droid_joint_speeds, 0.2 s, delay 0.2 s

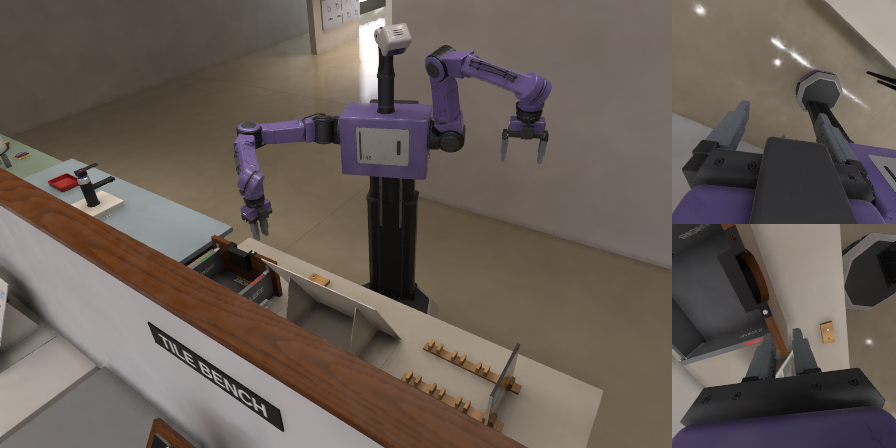R joints 102 64 77 95 62 105 115, 526 -357 238, 1 0 -100, -88 48 -1, 26. L joints 170 -14 -52 101 47 -100 -23, 345 466 498, 0 0 -100, 0 -100 0, 94. Torso joints 803. Base. Camera 1714 300 1157, -79 -25 -56, -26 96 -6

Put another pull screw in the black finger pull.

[-0.10, -0.09, -0.13, 0.18, 0.10, -0.31, -1.04, 0.72, 0.00, 0.00, 0.00, 0.00, 0.00, 0.00, 0.00, 0.00, 0.000, 0.000, 0.000, 0.00]
